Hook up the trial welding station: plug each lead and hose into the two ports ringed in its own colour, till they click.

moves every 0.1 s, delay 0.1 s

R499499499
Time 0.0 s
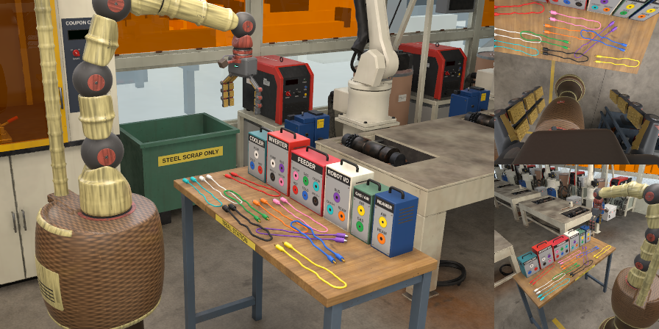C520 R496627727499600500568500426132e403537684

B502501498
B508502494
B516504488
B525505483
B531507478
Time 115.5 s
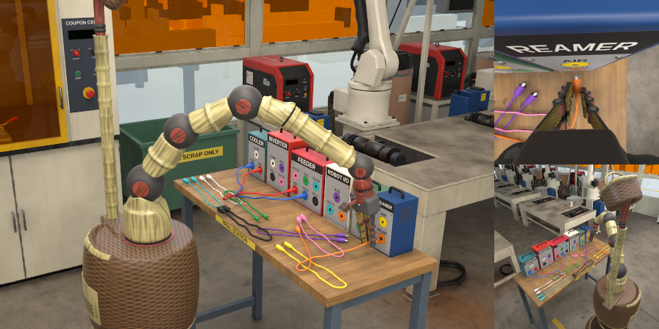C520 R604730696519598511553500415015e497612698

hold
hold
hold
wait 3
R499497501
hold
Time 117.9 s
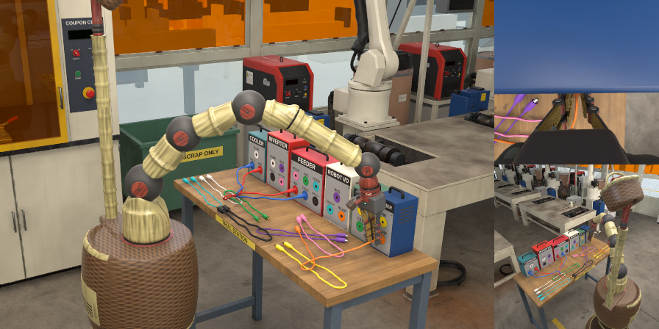C520 R608730699518598511554500416015e502617700

hold
R504495502500500498500
R496498500500500500514
R495498499
R495499500
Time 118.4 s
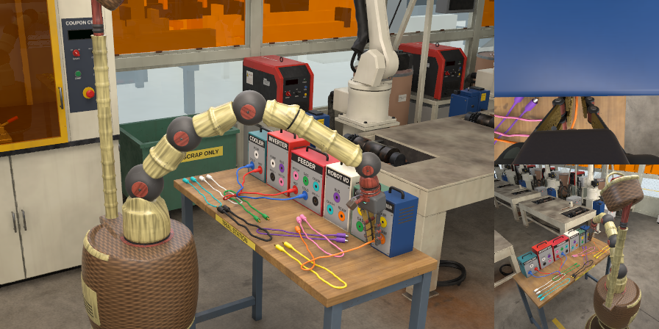C520 R608730699517598511554500416015e502617700

hold
R495498500500500500500
hold
hold
hold
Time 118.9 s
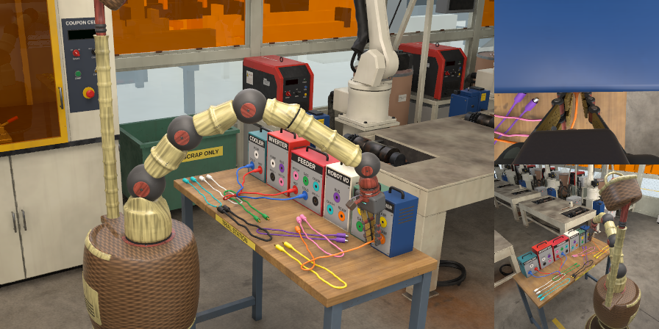C520 R607730699517598511554500416020e500615700

hold
hold
hold
hold
R490478497500499500500
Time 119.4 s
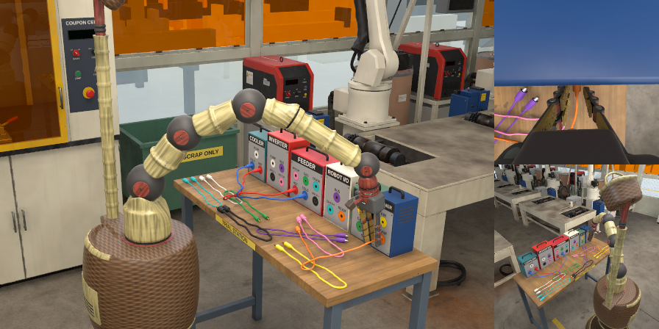C520 R607730699517598511554500416030e500615699

R480460496500497500500
R470457503500491500500
R464473513500485501500
R464489520500481501500
R467496522500480502500
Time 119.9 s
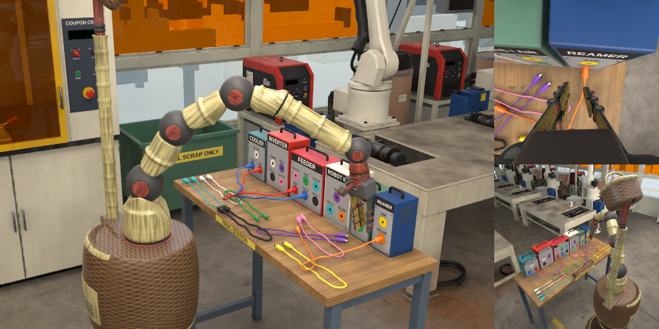C520 R597716700516598513563500423030e490604700

R466499523500480502500
R467497523500480502500
R466496522501480501500
R466496522501480501500
R466497522500480501500
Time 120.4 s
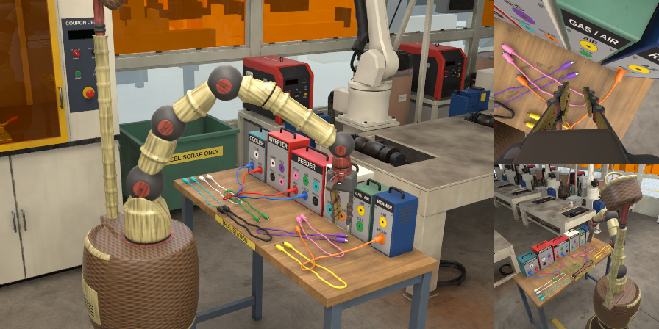C520 R580716711509598517586501449030e481598704

R466497523500480502500
R466498522500481502500
R467497522500481502500
R467497522500480501500
R467497522500480501500
